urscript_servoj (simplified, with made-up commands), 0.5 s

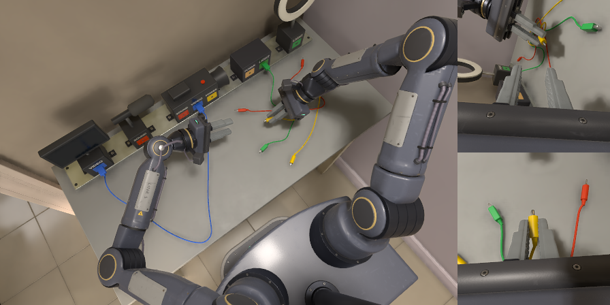R joints 27 38 1 105 35 39 53, 461 -229 75, 20 62 -76, 95 -31 -1, 11. L joints 37 102 84 86 125 -55 -137, 496 -79 132, -12 -94 -32, -25 34 -91, 29. Torso joints 519. Base. Camera 155 119 954, 31 -17 -94, -57 -82 -4
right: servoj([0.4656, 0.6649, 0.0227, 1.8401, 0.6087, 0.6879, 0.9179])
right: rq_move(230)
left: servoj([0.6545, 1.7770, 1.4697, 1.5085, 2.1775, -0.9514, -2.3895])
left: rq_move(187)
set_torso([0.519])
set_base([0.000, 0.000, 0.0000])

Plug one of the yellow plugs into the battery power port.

right: servoj([0.4907, 0.6490, 0.0791, 1.8847, 0.8553, 0.4265, 1.0047])
right: rq_move(255)
set_base([0.000, 0.000, 0.0001])
